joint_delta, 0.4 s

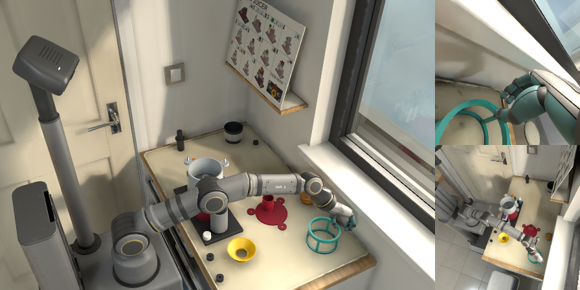R joints 9 62 -7 38 -19 43 39, 711 -175 97, 7 -6 -100, 77 -63 9, 20, tips 12 23 105, 18 55 105, 3 56 105. Torso joints 495. Base. Camera -56 -840 1177, 34 71 -62, 90 -43 0

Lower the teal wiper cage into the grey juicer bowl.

R499502498507499493504501t500500500i500501500m499500500 B500500500
